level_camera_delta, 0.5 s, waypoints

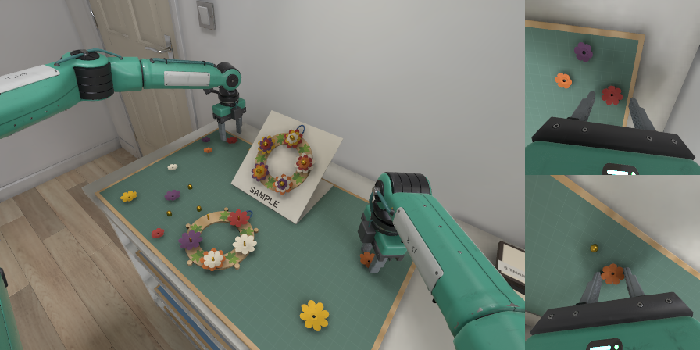R 252 544 348, 0 100 0, 4 0 -100, 43. L -109 525 843, -1 100 0, 70 1 71, 64. Base. Camera 574, 1 65 76, 100 -1 0

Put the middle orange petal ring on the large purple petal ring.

R464458504500507500499 L500500500 B500500500
